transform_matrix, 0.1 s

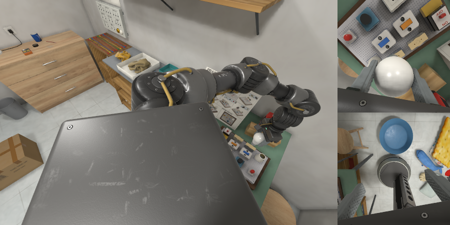R 310 -400 544, 0 0 -100, -64 -77 0, 110. L 601 297 184, -1 0 -100, 29 96 0, 58. Base. Head 80 52. Camera 64 74 823, 11 60 -79, 98 -17 0
right matrix: 0.765 -0.644 -0.004 0.310 -0.644 -0.765 0.001 -0.400 -0.004 0.002 -1.000 0.544; gripper: 0.110
left matrix: -0.956 0.293 -0.012 0.601 0.293 0.956 -0.001 0.297 0.012 -0.004 -1.000 0.184; gripper: 0.058
base: 0.000 0.000 0.000
head: 1.395 0.911

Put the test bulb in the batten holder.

right matrix: 0.765 -0.644 -0.005 0.310 -0.644 -0.765 0.002 -0.400 -0.005 0.001 -1.000 0.544
left matrix: -0.994 0.114 -0.003 0.631 0.113 0.994 0.005 0.252 0.003 0.005 -1.000 0.179; gripper: 0.055
